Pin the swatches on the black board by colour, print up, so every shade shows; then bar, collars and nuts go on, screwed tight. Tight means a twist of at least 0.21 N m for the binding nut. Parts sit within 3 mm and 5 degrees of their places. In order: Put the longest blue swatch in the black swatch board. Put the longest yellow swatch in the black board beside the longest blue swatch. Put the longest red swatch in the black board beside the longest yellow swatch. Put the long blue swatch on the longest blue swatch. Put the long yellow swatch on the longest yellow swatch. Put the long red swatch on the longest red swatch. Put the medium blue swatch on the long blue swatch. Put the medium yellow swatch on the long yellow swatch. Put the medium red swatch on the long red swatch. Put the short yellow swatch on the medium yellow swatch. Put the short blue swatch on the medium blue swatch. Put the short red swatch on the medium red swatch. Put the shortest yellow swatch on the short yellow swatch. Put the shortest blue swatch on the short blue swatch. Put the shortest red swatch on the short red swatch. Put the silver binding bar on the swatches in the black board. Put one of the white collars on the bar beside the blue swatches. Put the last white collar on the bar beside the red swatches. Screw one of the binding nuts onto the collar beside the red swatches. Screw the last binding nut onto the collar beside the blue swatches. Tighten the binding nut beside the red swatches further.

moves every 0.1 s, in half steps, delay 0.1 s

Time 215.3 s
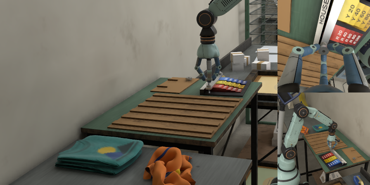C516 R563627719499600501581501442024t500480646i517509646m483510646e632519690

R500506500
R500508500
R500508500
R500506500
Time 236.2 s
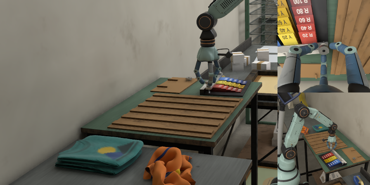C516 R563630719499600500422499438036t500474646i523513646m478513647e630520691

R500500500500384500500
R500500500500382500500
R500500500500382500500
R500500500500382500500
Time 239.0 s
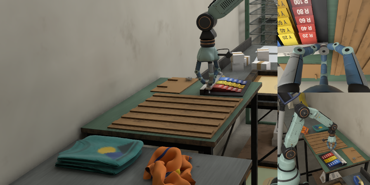C516 R563630719500600500410500456023t500481646i518509646m483511646e630520691

R498500500500618500500
R498500502500616502500
R500500502502618502500
R500500502502618500500
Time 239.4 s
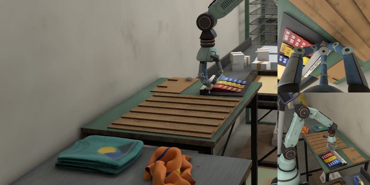C516 R563630719499600500410499543023t500481646i518509646m483510646e630520691

R500500502500616500500
R500500502500616500500
R500500502500618500500
R500500502500618500500t500509496i489498496
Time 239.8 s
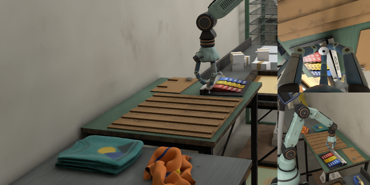C516 R563630719500600500476500597023t500481646i518509646m483511646e630520691

R500500502500620500500
R500500500502618500500
R502500500502618500500
R502500500500618500500
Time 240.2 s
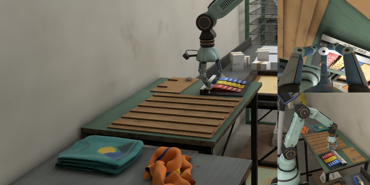C516 R563630719500600500561500579023t500481646i518509646m483511646e630520691

R502500500500618500500
R502500500502618500500
R502500500502610500500
R502500500500566500500
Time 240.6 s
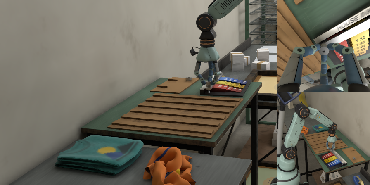C516 R563630719499600501600501502023t500481646i518509646m483511646e630520691

R500500500500524500500i488499495
R500500500500504500500
hold
hold
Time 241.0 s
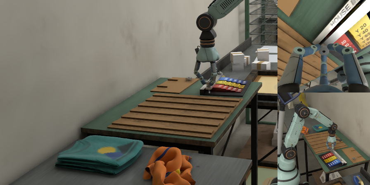C516 R563631719499600501598501482023t500481646i517510646m482511646e630520691

Ri490498496
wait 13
Ri490497496m511494495
hold
hold
hold
hold
hold
hold
hold
hold
hold
hold
hold
hold
Rm512495494
hold
hold
R502494498t500505498i494498498m508496497
R502484498t500501500i498500500m502499500
R502468500t500499500i501501500m499501500
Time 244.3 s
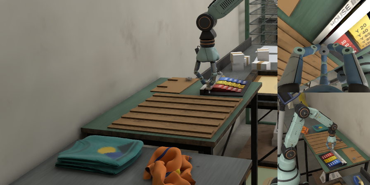C516 R563630719499600501598501482024t500481646i518510646m483511646e630520691

R500454502500498500500t500497500i503502500m497502500
R497462512500488500500t500492500i506503500m493504500
R492476531500472500500t500492500i506503500m494503500
R484490563500446500500m496501500
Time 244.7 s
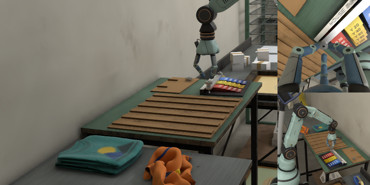C516 R563622720499600501599501486031t500477647i520512647m480513646e633519690

R479498589500422500500
R474500610500404500500i501501500m499500500
R473502620500394500500
R473502620500392500500
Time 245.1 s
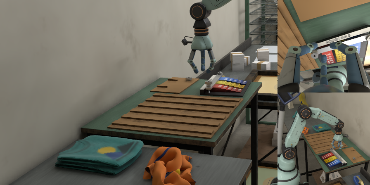C516 R558621738499600500592501540040t500472646i524514646m476514646e626523697

R471502622500390500500
R473510620502392502500
R474518610502402502500
R481528585502422500500
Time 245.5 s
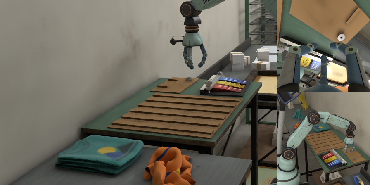C516 R553622765500600499534501594040t500472646i524514646m476514646e615534711

R487538559502446500500
R492534529502472502500
R496524508
R500512500
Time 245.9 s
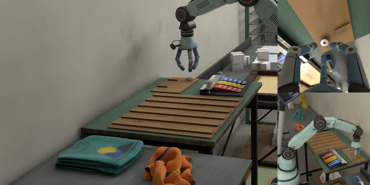C516 R549629779500600500491500600040t500472646i524514646m476514646e609544720

R500504498500500500500
R500500500
hold
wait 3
R500506500
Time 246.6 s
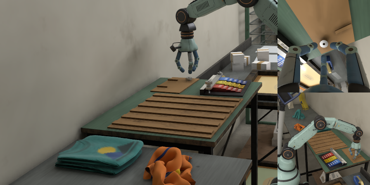C516 R549630779500600500491500600040t500472646i524514646m476514646e609544720

R498512500
R498520500
R498528500
R500530500
